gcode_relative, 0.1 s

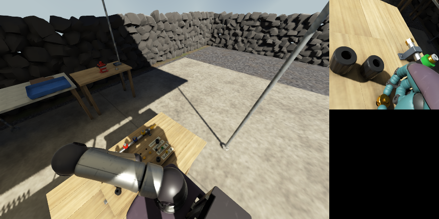R 383 106 8, -1 0 -100, 69 73 0, 7, tips 18 31 106, 18 62 108, 6 44 70, -10 40 62, -21 40 56. Base. Camera 0 95 885, 51 -53 -68, -72 -69 0

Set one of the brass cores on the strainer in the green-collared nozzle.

G91 G1 X12.0 Y4.4 Z10.1 A0.0 B0.0 C0.0 S0.0
M100 (middle) 0.0 0.1 -1.7
M100 (ring) 0.0 0.0 -1.7
M100 (little) -0.4 -0.2 -1.5
